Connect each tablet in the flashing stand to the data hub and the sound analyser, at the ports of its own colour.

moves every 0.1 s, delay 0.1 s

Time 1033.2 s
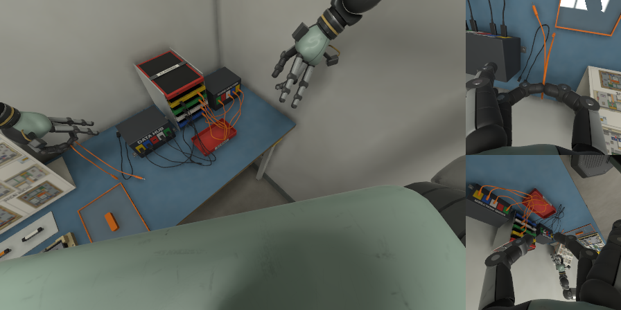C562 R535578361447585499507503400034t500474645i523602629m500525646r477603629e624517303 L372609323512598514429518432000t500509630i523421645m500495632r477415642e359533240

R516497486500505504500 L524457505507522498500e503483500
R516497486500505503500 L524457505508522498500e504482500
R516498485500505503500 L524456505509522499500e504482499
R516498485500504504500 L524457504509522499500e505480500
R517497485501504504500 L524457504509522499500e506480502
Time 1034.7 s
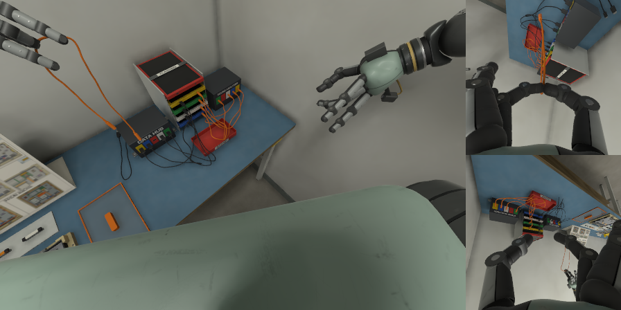C562 R562574340432572517479502402034t500474645i523602629m500525646r477603629e645551269 L411538333541585534419517556000t500509630i523422645m500495632r477415642e368504240

R512498489499503503500e501509485 L534468507510513502500
R510498491500503502500e500509486 L538473508508511501500
R507499493500502502500e500506489 L539481508506509500500
R504499495e500502493 L540485508505507500500e510493518
R502499496e501499496 L541491508504504500500e511494520
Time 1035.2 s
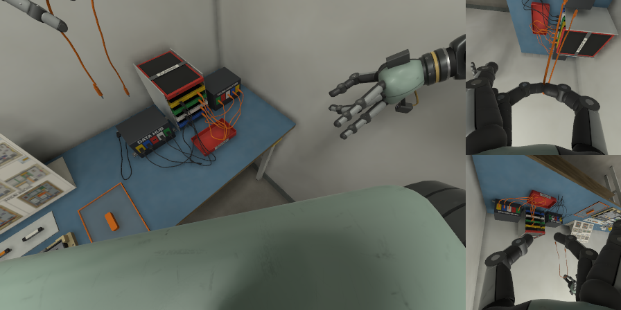C562 R568573335429568520473501404034t500474645i523602629m500525646r477603629e645558260 L431522338546580537435503576000t500509630i523422645m500495632r477415642e374495245

R501499498500501500500e501497498 L543495509502502500500
L543497509
R500499498 L544499509
L544499508
L543499508
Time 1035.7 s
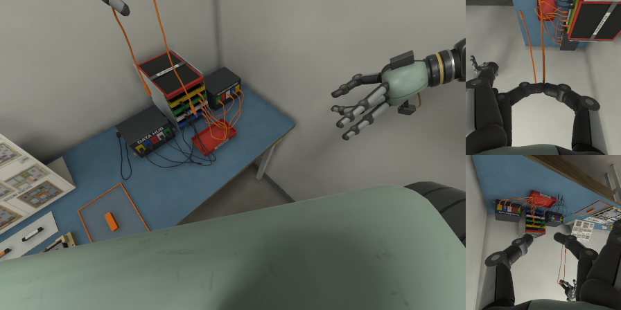C562 R568573335429567521472500404034t500474645i523602629m500525646r477603629e645557258 L455520344547580538438500578000t500509630i523422645m500495632r477415642e382490256

L542499509e522490520
L542499509e524490520
L543499508e526491521
L543499508e527493521
L542499509e529493520
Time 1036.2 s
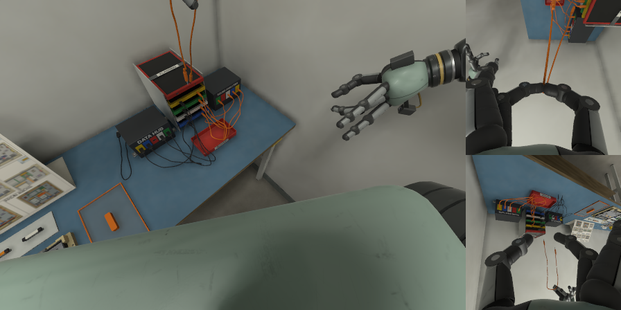C562 R568573334429567521472500404034t500474645i523602629m500525646r477603629e645557258 L479520350547580538438500578000t500509630i523422645m500495632r477415642e395485268

L542500508e531494519
R499499499499500500500 L542500508e532495518
R498499499497502501500e501495499 L541501508e533497518
R497502499492508503500e501493495 L541506508e532499518
R495504500486514505500 L537513507e528502517
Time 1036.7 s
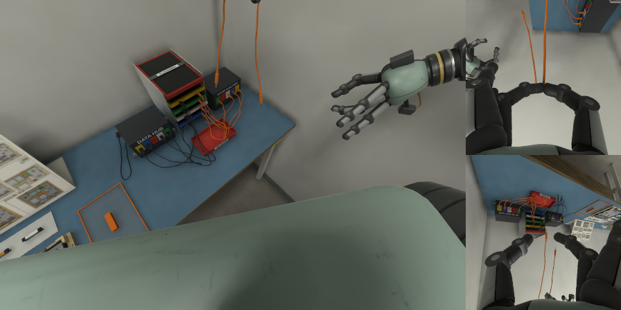C562 R568573335429567521471498404034t500474645i523602629m500525646r477603629e645556258 L503520356547580538438500578000t500509630i523422645m500495632r477415642e412481279

R493506502479520508500e500496496 L527519505
R492508503473525510500e500498498 L517524503
R491509502469528511500 L507528501
R490509502468529512500 L501528499
R491510503467530512500 L499529498
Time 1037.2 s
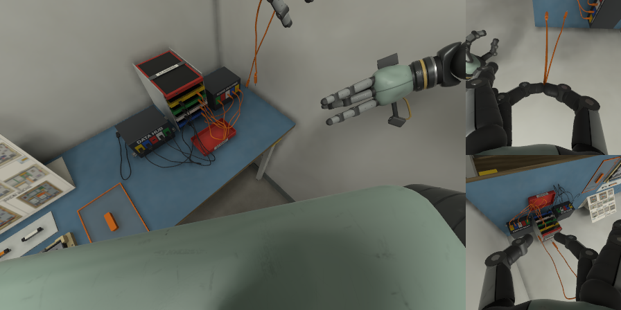C562 R565577336427566520441455433034t500474645i523602629m500525646r477603629e645555256 L516532360547580538438500578000t500509630i523422645m500495632r477415642e420484286

R492510503467530512500 L499529498
R492510502467529512500 L499529498
R493509502469526511500e499503503 L499527498e496510508
R495506501481516506500 L499515498e498505504
Le500502502
